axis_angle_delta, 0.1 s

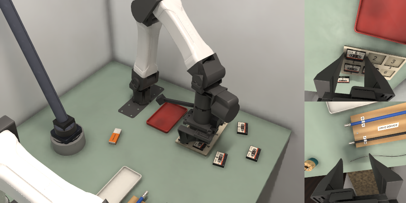R 397 -297 964, -6 -2 -100, -1 100 -2, 75. L 290 222 870, 0 0 -100, -3 100 0, 60. Camera 608 -419 1592, -44 63 -64, 82 57 -1

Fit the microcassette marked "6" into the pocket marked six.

left rotation: -0.30 -0.94 0.15 0.1; gripper: 4.7
